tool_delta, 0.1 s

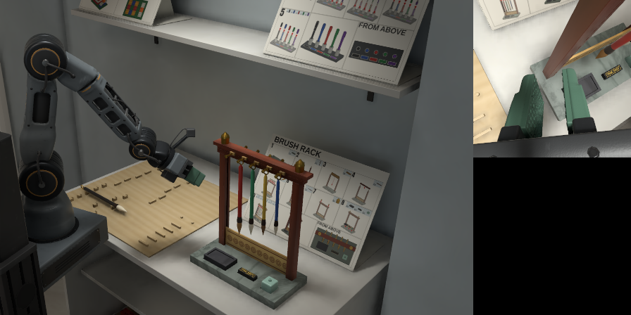R -97 748 1418, 76 63 14, 43 -33 -84, 22. Base. Camera 986, 1 43 90, 100 -2 0

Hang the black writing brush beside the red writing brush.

R502467497514493488500 B500500500
